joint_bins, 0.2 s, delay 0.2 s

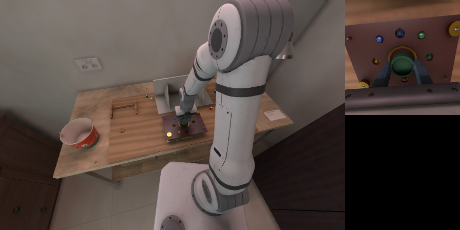R joints -18 22 132 0 26 0, 419 120 911, 0 0 -100, 31 -95 0, 46. Torso joints 521. Base. Head 5 54. Camera -4 156 1543, 59 5 -81, 8 -100 0

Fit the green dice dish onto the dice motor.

128 133 128 128 124 128 84 128 128 128 128 128 128
